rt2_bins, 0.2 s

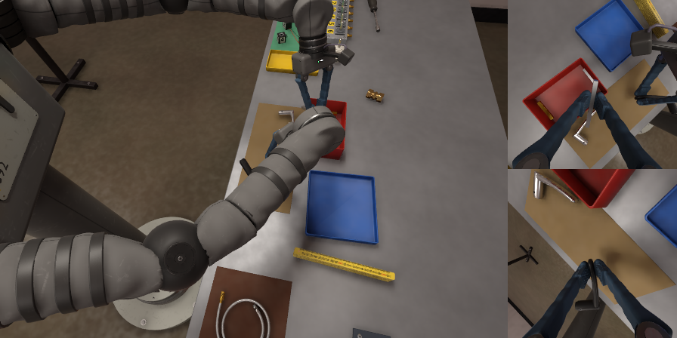R 557 111 68, -30 34 -89, 50 -74 -45, 8. L 681 200 143, 11 -38 -92, -89 -45 8, 7. Camera 505 -292 733, -1 49 -87, 100 -7 -5

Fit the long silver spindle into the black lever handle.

0 131 125 130 132 140 103 255 126 126 134 117 130 150 243
